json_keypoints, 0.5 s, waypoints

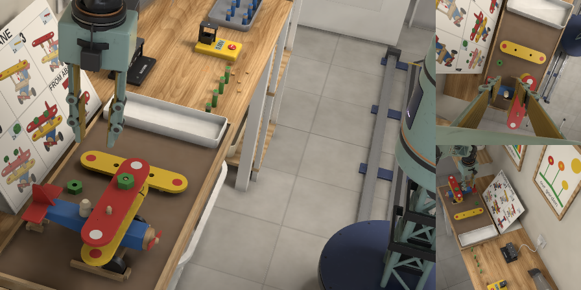R 746 594 227, 1 0 -100, -99 -16 -1, 46. Camera 352 1591 1076, 13 -77 -63, -96 -25 12
{"arm": {"points": [745.8, 593.9, 347.4, 778.9, 599.5, 227.6, 714.1, 589.3, 227.2]}}

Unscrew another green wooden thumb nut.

{"arm": {"points": [672.3, 639.0, 349.1, 702.0, 625.2, 229.1, 642.4, 652.7, 229.1]}}
